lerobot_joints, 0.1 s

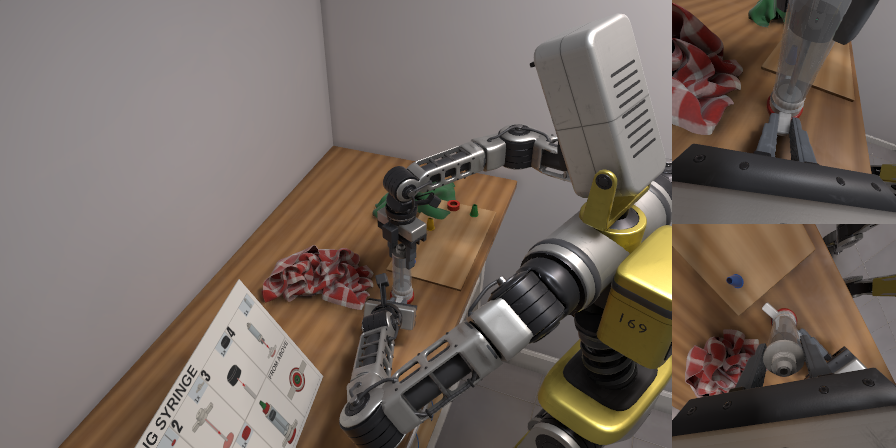R joints 88 -4 -91 71 -92 89 167, 441 88 131, 0 0 -100, -100 4 0, 45. L joints 29 62 -64 113 -102 18 -27, 416 128 25, 45 -72 -53, -85 -53 0, 17. Torso joints 463. Base. Camera -255 816 1036, 62 -48 -62, -66 -75 -8
{"right_j1.pos": 88.2, "right_j2.pos": -3.6, "right_j3.pos": -90.9, "right_j4.pos": 70.9, "right_j5.pos": -91.5, "right_j6.pos": 88.8, "right_j7.pos": 167.0, "right_grip.pos": 41, "left_j1.pos": 29.4, "left_j2.pos": 62.2, "left_j3.pos": -63.9, "left_j4.pos": 113.3, "left_j5.pos": -101.8, "left_j6.pos": 17.6, "left_j7.pos": -27.3, "left_grip.pos": 15, "t1.pos": 463.5, "forward.pos": 0.0, "left.pos": 0.0, "turn_left.pos": 0.0}

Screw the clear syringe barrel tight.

{"right_j1.pos": 88.2, "right_j2.pos": -3.6, "right_j3.pos": -90.9, "right_j4.pos": 70.9, "right_j5.pos": -91.5, "right_j6.pos": 88.8, "right_j7.pos": 167.0, "right_grip.pos": 51, "left_j1.pos": 29.4, "left_j2.pos": 62.2, "left_j3.pos": -63.8, "left_j4.pos": 113.3, "left_j5.pos": -101.9, "left_j6.pos": 17.7, "left_j7.pos": -27.2, "left_grip.pos": 0, "t1.pos": 463.4, "forward.pos": 0.0, "left.pos": 0.0, "turn_left.pos": 0.0}
